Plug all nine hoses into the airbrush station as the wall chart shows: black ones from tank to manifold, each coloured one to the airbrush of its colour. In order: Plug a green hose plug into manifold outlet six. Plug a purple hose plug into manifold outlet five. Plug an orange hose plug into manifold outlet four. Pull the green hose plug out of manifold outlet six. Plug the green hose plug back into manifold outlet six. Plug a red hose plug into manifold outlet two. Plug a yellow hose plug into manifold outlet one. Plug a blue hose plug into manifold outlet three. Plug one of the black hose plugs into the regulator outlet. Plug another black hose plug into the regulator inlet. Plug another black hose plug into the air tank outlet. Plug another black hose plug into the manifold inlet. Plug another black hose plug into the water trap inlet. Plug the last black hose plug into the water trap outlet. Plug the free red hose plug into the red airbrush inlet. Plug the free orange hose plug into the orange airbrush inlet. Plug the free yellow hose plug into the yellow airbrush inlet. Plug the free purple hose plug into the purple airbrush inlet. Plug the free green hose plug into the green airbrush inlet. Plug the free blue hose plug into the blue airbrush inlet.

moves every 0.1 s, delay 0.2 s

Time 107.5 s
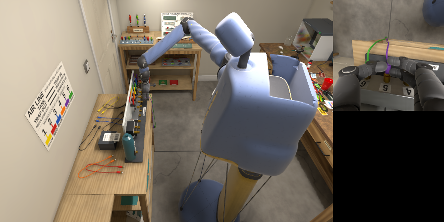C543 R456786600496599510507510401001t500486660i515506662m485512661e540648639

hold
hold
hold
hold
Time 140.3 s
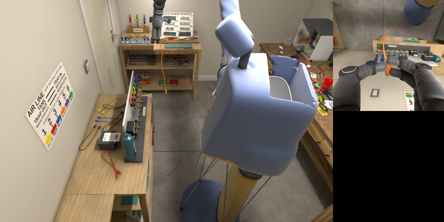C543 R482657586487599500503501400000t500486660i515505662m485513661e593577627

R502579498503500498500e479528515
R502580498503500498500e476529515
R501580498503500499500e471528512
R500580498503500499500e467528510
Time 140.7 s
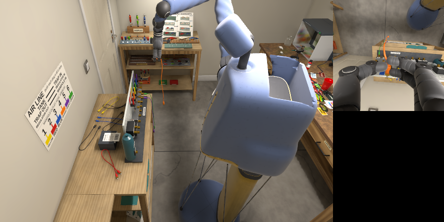C543 R483691587492600505503505400000t500486660i515505662m485513661e584588633

R499578498504501500500e465529508
R498577498504500500500e463531507
R495574498503500501500e462532505
R491571498502500501500e460534503
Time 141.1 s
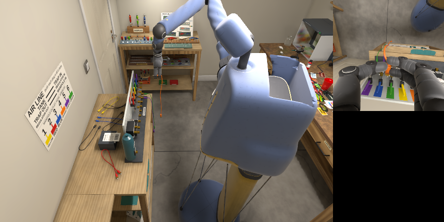C543 R483726587496599509503510400000t500486660i515505662m485513661e568598636

R488565499502500501500e461533501
R485558498502500502500e462532498
R484549498502500502500e467528497
R486543498
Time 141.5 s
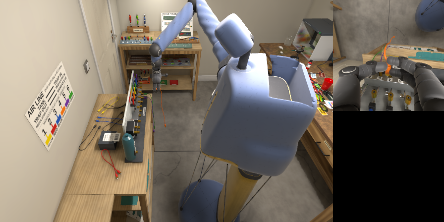C543 R480757587497599513503513401000t500486660i515505662m485513661e548610635

R488538498e483537503
R489533499501500502500e494544509
R489527500e498545509
R486520499e499538507
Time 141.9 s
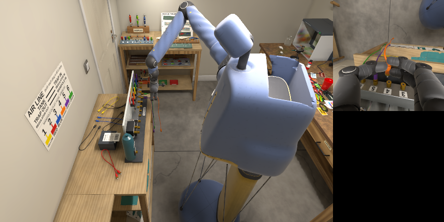C543 R474776587496599515503515401000t500486660i515505662m485513661e535622633

R484512498e499531505
R485506498t500518487i500484488m500483490e499526503
R490501498t500517489i500485489m500484491e502516503
Rt500514491i500487491m500486493
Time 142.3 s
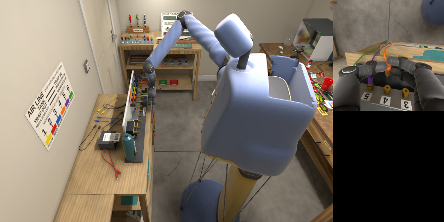C543 R468786587495599516502516401000t500486659i515505662m485513661e533637635

hold
hold
hold
hold
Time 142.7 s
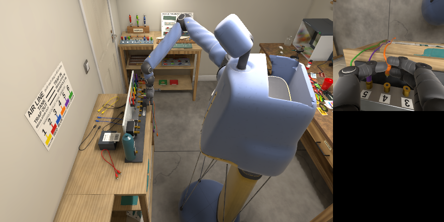C543 R465787587495599516502516401000t500486660i515505663m485513662e533641635

hold
hold
R500498498
hold
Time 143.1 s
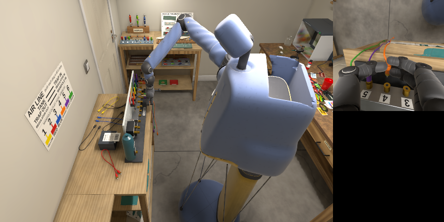C543 R465787587494599516502516401000t500486660i515505663m485513662e533641635

hold
hold
hold
hold
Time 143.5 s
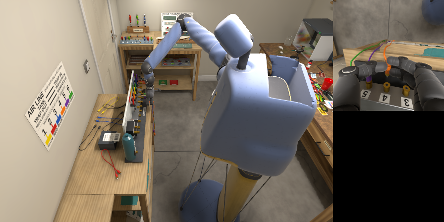C543 R465787586494599516502516401000t500486660i515505663m485513662e533641635

hold
hold
hold
hold
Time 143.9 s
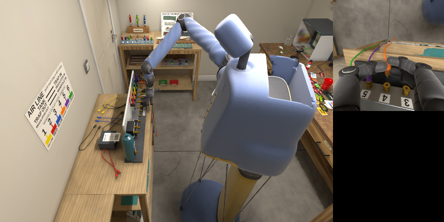C543 R465787586494599516502516401000t500486660i515505663m485513662e533641635

hold
R496498499500497500500e504506503
R492497500500495501500e506509504
R489497500e504510503
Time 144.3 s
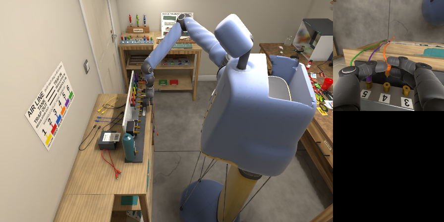C543 R465787586494599516502516401000t500486660i515505663m485513662e533641635

R489498499500499501500e500511501
R491498498e500512501
R493498498e502512502
R495499498497500500500e509513505
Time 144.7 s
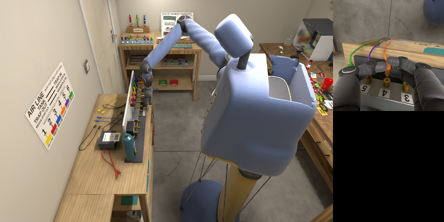C543 R461786587493599515507515401000t500486660i515505663m485513662e534644636

R497499499494500500500e514514507
R498498500493500500500t500516490i500486490m500486492
R499499500494500500500t500517489i500485489m500484491
R499499499496500501500t500519487i500484488m500483490
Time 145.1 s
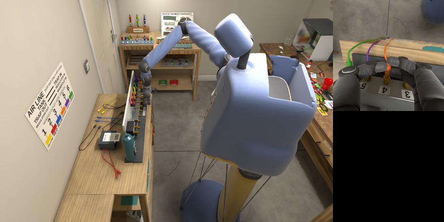C543 R459786586493599511507511401000t500486660i515505663m485512661e537649638

Rt500520486i500483487m500482489
hold
hold
hold
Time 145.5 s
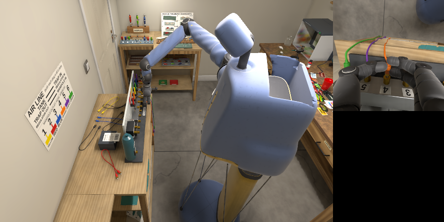C543 R459786586493600505507505400000t500486660i515505663m485513661e541650640

hold
hold
hold
hold
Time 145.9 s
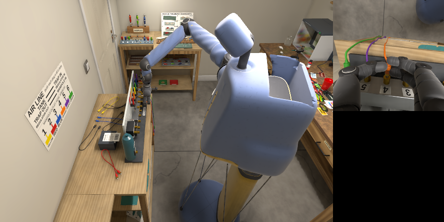C543 R459786586492600505507505400000t500486660i515505662m485513661e541650640

R504498498506500500500
R508498498511500500500
R507498498509500500500
R502497498
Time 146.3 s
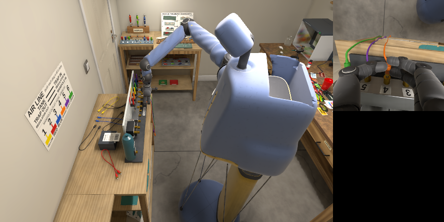C543 R459786586492599507507508401000t500486660i515505662m485513661e540650639

R499498499t500517489i500486489m500484491
R496498499t500515491i500488491m500486493
R495498499497500500500
R495498499494500500500
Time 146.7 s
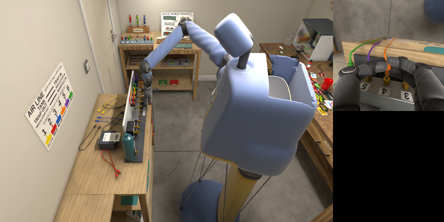C543 R460786586492599515506516401000t500486660i515504662m485513661e536649638

R498498499493500500500t500516490i500487490m500485492
R499498500494500500500t500517488i500485489m500484491
R499499499496500500500t500519487i500484488m500483490
Ri500483488m500482490
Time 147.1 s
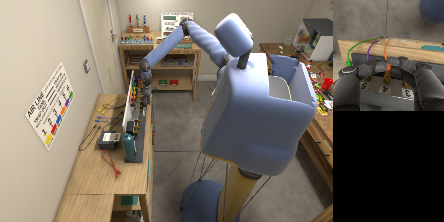C543 R459786586492599509507509401000t500486660i515505662m485513661e539650639

hold
hold
R500498499
hold
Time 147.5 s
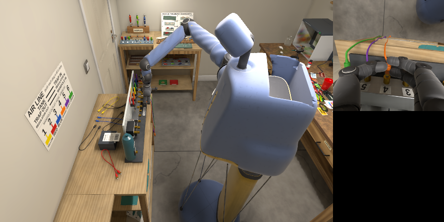C543 R459786586493600505507506400000t500486660i515505662m485513661e541651640

hold
hold
hold
hold
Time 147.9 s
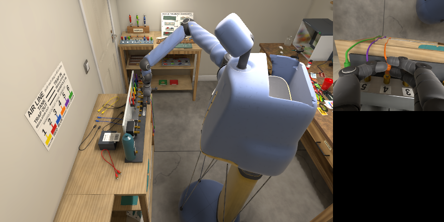C543 R459786586493600505507505400000t500486660i515505662m485513661e541651640

R504498498506500501500
R508498498511500501500
R507498498
R503498498503500500500
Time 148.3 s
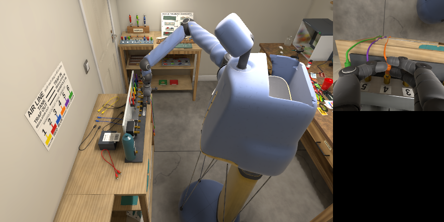C543 R459786586492599508507508401000t500486660i515504662m485513662e540651639

R499498499t500517489i500486490m500484491e498498499
R496498499t500515491i500488491m500486492e496497498
R495498499498500500500
R496499498495500500500
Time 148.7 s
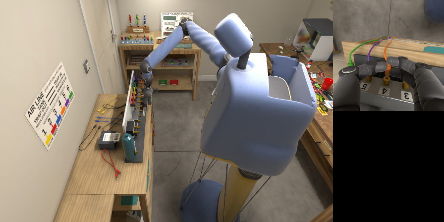C543 R460786586491599515506515401000t500486660i515504662m485513662e537650638

R498498499493500500500
R499498500493500500500t500516489i500486490m500485491
Rt500518488i500484489m500483491
R499498499498500500500t500520486i500483487m500482489
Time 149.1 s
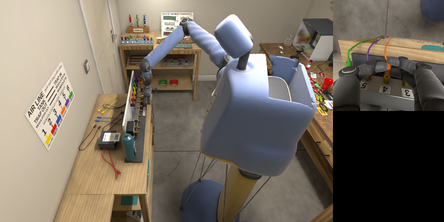C543 R459786586491599509507509401000t500486660i515505662m485513662e539650639

hold
hold
Ri500483488
hold
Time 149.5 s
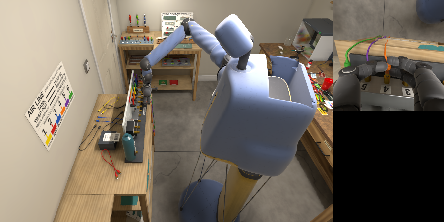C543 R459786586492600505507505400000t500486660i515505662m485513661e541650640

hold
hold
hold
hold
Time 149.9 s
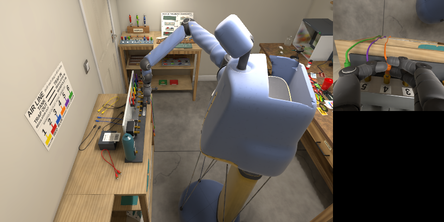C543 R459786586492600505507505400000t500486660i515505662m485513662e542650640

hold
R498498498500500499500
R496498498501499498500
R494498498503499498500
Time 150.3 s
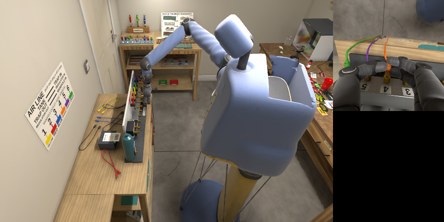C543 R459786586492600505507505400000t500486660i515505662m485513661e542650640

R493498498506500499500
R494498498507500500500
R495498498507500500500
R495498498501500500500
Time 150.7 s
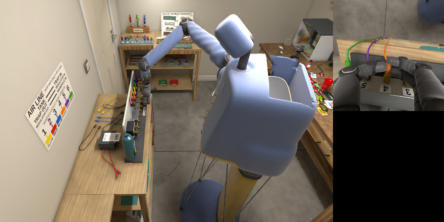C543 R458786586494599508507509401000t500486660i515505662m485513661e537650638

R495498499496500500500
R496498500496500501500
hold
R498498498501500500500
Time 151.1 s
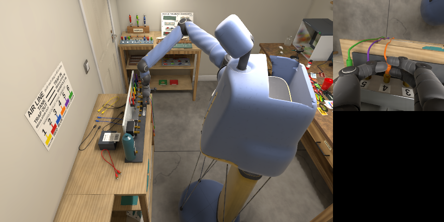C543 R457786586494599511507511401000t500486660i515504662m485513661e535650637

hold
hold
hold
hold
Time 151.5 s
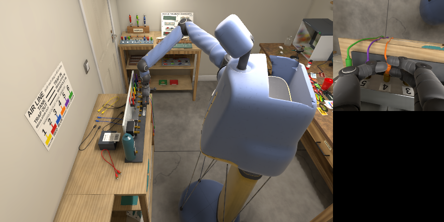C543 R457786586494599510507511401000t500486660i515505662m485513661e535650637

hold
hold
hold
hold
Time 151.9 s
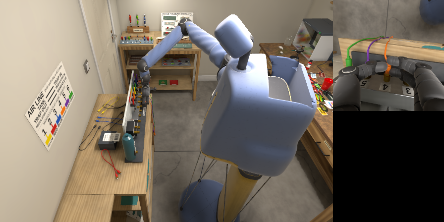C543 R457786586494599510507511401000t500486660i515505662m485513661e535650637

hold
hold
hold
R500499498t500517488i500486490m500484491
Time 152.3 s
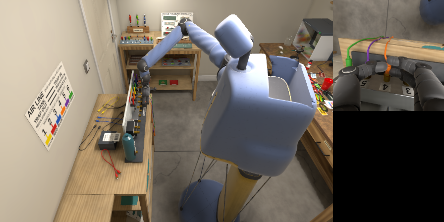C543 R457786586494599510507511401000t500486660i515505662m485513661e535650637

R501499498t500507494i500499495m500494495
Rt500495498i500511497m500505498
Rt500490500i500516498m500509499
R501498499t500489502i500516498m500511500
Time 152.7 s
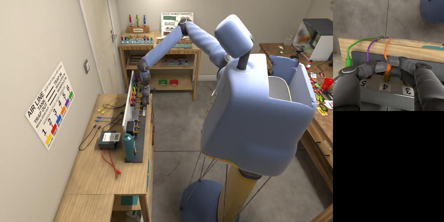C543 R457786586494599510507511401001t500486659i515505662m485513661e535650637

Rt500493501i500511500m500507501
Rt500498499i500504500
R502497499t500501499
R508490500i500499500
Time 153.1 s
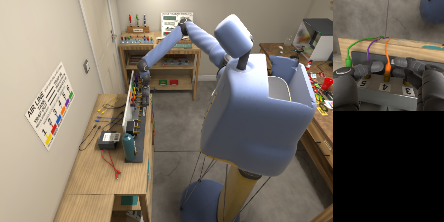C543 R457786586494599510507511401024t500476660i515522660m485522660e536650637

R514482503m500499500e517491507
R519477516497500500500e534489513
R519477532494501500500
R513485544490502499500
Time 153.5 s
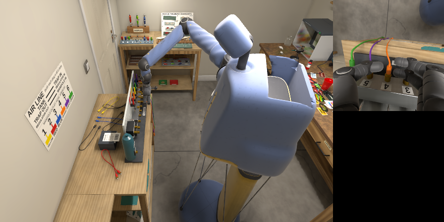C543 R460782587494599510507511401024t500477659i515523660m485523660e539648639

R502494547489503499500
R489503543490502500500
R481507533493502500500
R481509518496501500500e490504498
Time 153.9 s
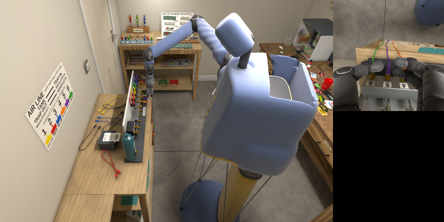C543 R464776603495600498505498400023t500477659i515523660m485522660e558647646

R485508506
R493504500
R499500499
hold
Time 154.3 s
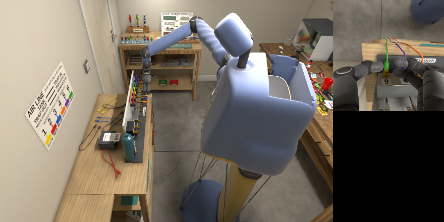C543 R456781613496599490504491401023t500477659i515522660m485522660e555649645

hold
hold
hold
hold
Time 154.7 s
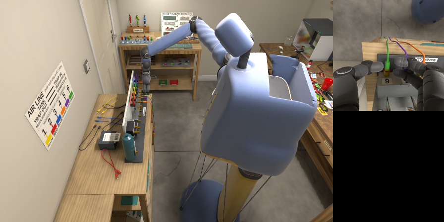C543 R456781613495599491504491400023t500477659i515522660m485522660e555649645

R501504498t500501500i500499500m500499500
R501510499t500501499
R501512499t500504498i500497499m500496498
R501510499t500501500i500499500m500499500
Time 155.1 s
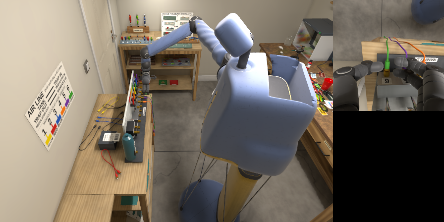C543 R456781613495599491504491400023t500477659i515522660m485522660e555649645

R500505498t500504499i500497499m500496499
Rt500499501i500500501m500501501
hold
R501498499
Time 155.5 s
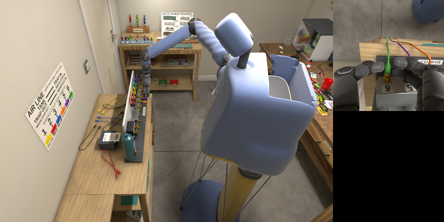C543 R456787613495599491504491400018t500479658i515520659m485519659e554652645

Rt500503500i500496500m500496500
Rt500505500i500495500m500495500
Ri500495500m500495500
Rt500504500i500495500m500495500
Rt500498500i500495500m500495500
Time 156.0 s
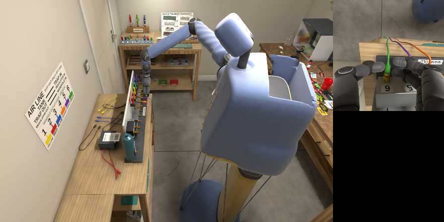C543 R456787613495599491504491400016t500480658i515519660m485518660e554652645

Ri500495500m500495500
Ri500495500m500501500
Ri500495500
Rt500504499i500498499m500496498
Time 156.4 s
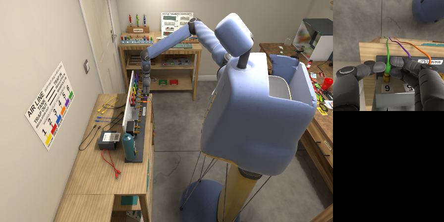C543 R456787613495599491504491400008t500482658i515512660m485513661e554652645

Rt500511495i500494496m500490495
Rt500517491i500490493m500484492
Rt500517490i500488492m500484491
Rt500517490m500483492
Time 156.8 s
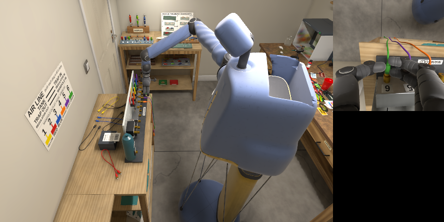C543 R456787613495599491504491400004t500483658i515508659m485513660e554652645

Ri500488493m500482491
Rt500517489
Rt500518489
Rm500482490
